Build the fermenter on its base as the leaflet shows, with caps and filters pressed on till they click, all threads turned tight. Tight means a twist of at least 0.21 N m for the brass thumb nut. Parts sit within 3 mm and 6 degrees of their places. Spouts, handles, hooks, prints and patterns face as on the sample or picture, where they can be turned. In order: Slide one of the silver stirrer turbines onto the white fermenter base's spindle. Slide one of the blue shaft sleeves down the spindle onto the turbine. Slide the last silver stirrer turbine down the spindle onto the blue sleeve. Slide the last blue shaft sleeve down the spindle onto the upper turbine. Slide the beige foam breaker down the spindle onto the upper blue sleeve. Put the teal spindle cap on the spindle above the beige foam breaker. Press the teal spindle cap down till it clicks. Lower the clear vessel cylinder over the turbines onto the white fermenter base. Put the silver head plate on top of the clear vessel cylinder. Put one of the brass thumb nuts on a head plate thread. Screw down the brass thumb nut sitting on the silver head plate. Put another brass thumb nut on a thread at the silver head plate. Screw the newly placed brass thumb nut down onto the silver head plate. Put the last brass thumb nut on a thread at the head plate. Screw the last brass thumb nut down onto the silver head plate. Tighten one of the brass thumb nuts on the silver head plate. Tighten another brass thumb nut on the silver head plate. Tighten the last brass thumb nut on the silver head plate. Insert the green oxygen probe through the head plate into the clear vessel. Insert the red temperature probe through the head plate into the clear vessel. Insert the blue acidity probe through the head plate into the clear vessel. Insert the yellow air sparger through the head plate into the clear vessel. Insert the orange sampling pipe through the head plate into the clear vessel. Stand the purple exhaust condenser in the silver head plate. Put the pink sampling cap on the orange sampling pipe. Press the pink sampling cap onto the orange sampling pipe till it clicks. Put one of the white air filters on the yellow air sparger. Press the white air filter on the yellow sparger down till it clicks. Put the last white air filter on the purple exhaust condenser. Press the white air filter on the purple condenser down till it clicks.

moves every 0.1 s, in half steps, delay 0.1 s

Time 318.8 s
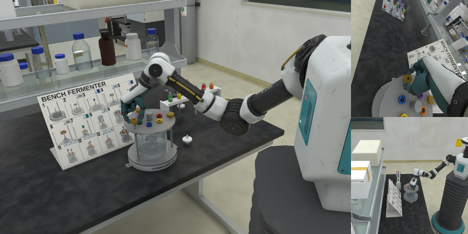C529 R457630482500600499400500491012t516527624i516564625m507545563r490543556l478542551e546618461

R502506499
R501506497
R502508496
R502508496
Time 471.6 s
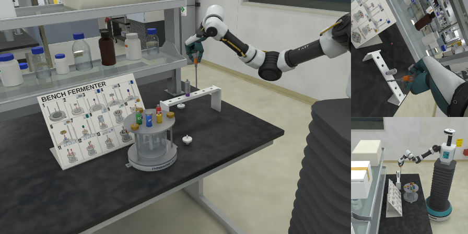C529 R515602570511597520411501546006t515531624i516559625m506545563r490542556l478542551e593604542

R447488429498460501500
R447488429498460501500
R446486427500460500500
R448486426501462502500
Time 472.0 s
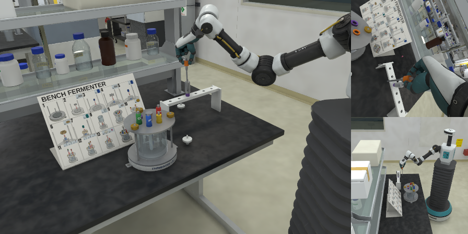C529 R503601556506598521402502520006t515531624i516559625m506545563r490542556l478542551e583604531

R447486425501462502500
R445488426501460502500
R444486424500460500500
R443486422498460501500
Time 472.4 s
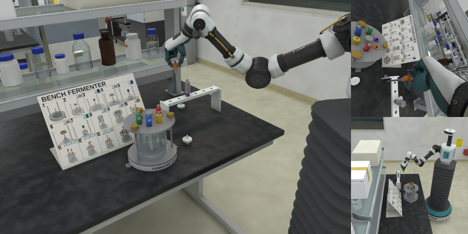C529 R492599542500597522400501493006t515531624i516559625m506545563r490542556l478542551e575601520

R445486421498462501500
R446488423501462502500
R447490420501460502500
R447492420499460503500
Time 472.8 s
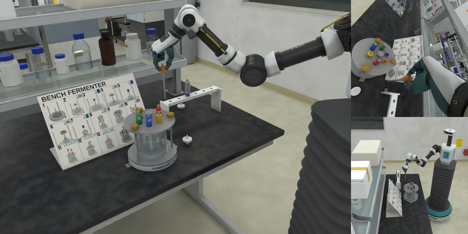C529 R480597526494597521406501466006t515531624i516559625m506545563r490542556l478542551e567594509

R452496424499464503500
R458502434499470503500
R469510449501476502500
R479516461501482502500
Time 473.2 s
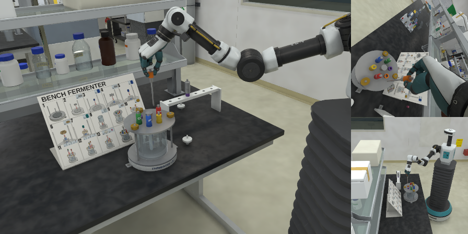C529 R470598513488597519416500446006t515531624i516559625m506545563r490542556l478542551e563587502

R490516476498490501500
R497508488498496501500
hold
hold
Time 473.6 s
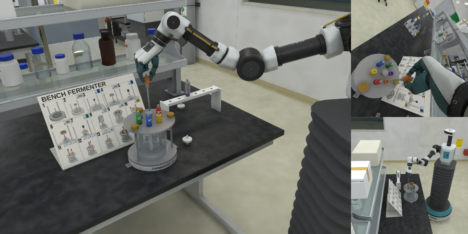C529 R468601510487598518418500442006t515531624i516559625m506545563r490542556l478542551e562586501

hold
R503498498
R503500498
R502502499
R501502497
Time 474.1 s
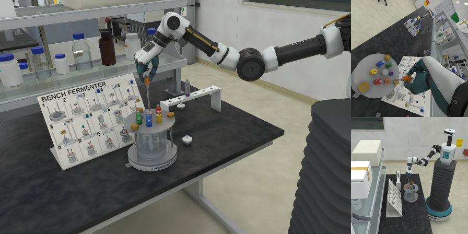C529 R468601510487597518418500442006t515531624i516559625m506545563r490542556l478542551e563587501

R501502497
R502504496
R503506498
R503506498
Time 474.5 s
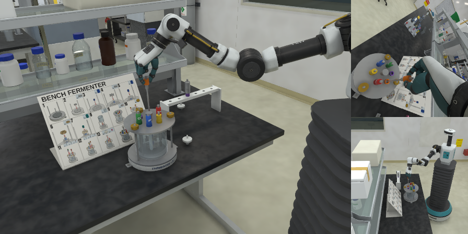C529 R468603510487598518418500442006t515531624i516559625m506545563r490542556l478542551e563587500

R503504498
R503506498
R503506498
R503506498
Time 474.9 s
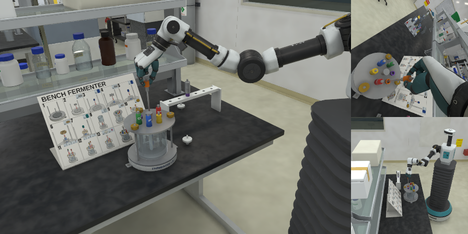C529 R468605510487597518418500442006t515531624i516559625m506545563r490542556l478542551e563589501

R503504498
hold
hold
hold
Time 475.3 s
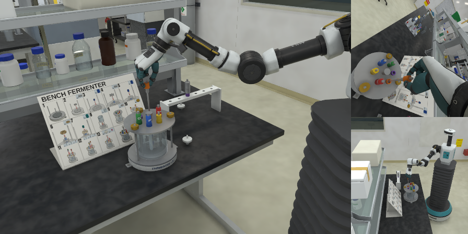C529 R468606510487597518418500442006t515531624i516559625m506545563r490542556l478542551e563589501

R503514498
R503534498
R504556500
R504564500
R505572497
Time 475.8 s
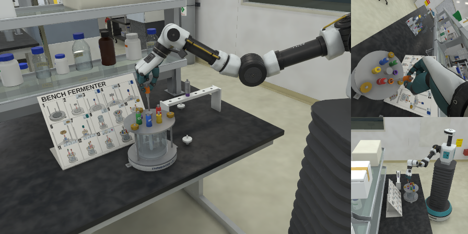C529 R468615510487597518418500442006t515531624i516559625m506545563r490542556l478542551e566594501

R505572497
R505566497
R503556498
R503540498
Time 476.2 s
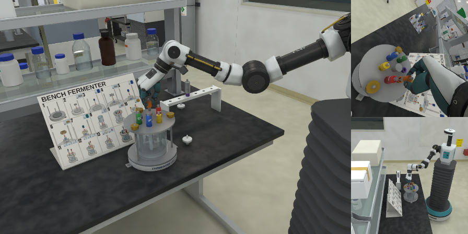C529 R469629510487598518418500442006t515531624i516560625m506545563r490542556l478542551e568600501

R505534497
R505526497
Rt506528489r500501499
hold
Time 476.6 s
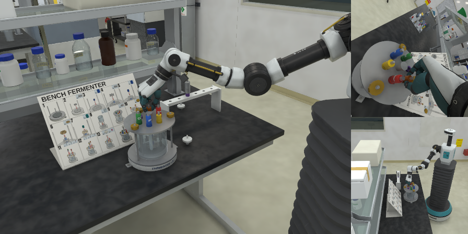C529 R468633510486597518418499442005t513532623i516560625m506545563r490542556l478542551e569601501

hold
R506500499t503515496i502485495
R506494499t499500500i500499500r500499500
R503492498t500498500i500502500
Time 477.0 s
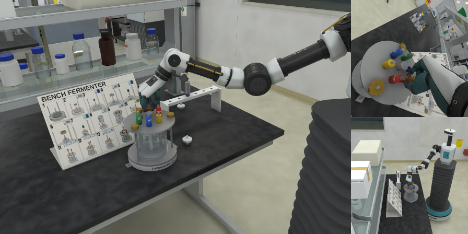C529 R468633510486597518418499442006t514531624i516560625m506545563r490543556l478542551e569601501

Rt500496500i500504500
Rt501491500i500510500m500500502r500499502l500499501
R504490500t501491500i499511500m500498506r500499504l501498505
R503476498t501494500m500500506l500499503
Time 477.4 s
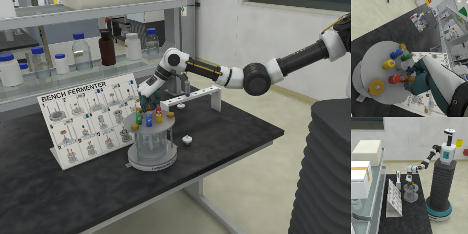C529 R469633510487597518418500442017t514524624i515567625m506545564r490542557l478541552e569601501

R504456500i500503500m500500506r500499506l501498504
R506438506m500500506l501498503
R512430521499500498500r500499505
R527438549495502496500r500500502l500500502
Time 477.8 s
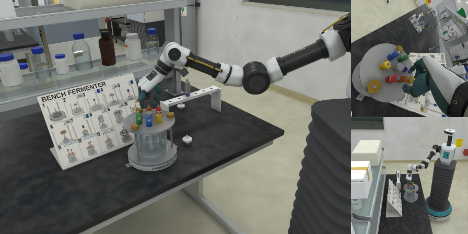C529 R469626511487597518418500442023t514520624i515573625m506544571r490540563l479539556e568599501

R542456577491504494500r500500502
R551476595490506492500l500500501
R553484599489506493500m500500501l500500501
R555488595491506494500
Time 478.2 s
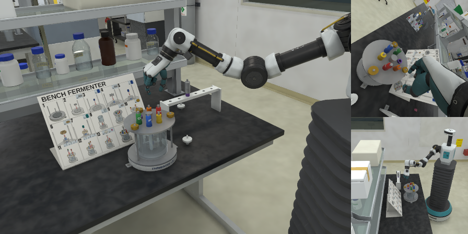C529 R476617524491599514417500444023t514520624i515573625m506544574r490540565l478539558e570598512

R555490595491506494500
R556492592491506494500
R557494594492506495500
R559496593493506497500
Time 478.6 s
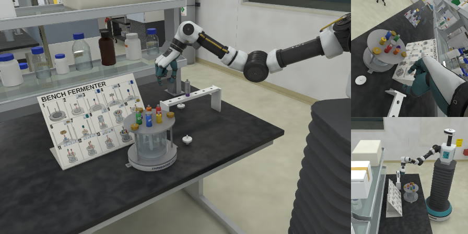C529 R488616546496600507414500448023t514520624i515573625m507544574r490540566l478539559e579597532

R560498595493508497500
R559500593493508497500
R557504587493508497500
R551508577495508496500
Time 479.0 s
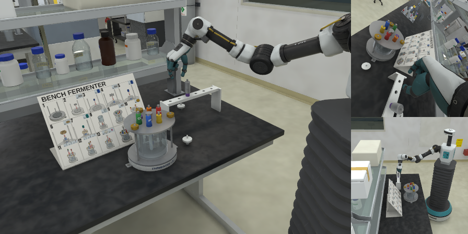C529 R499617565498600503412500453023t514520624i515573625m506544574r490540566l478539559e589594547

R543512563496508498500
R531516544
R523520530500504500500
R513512513500502500500
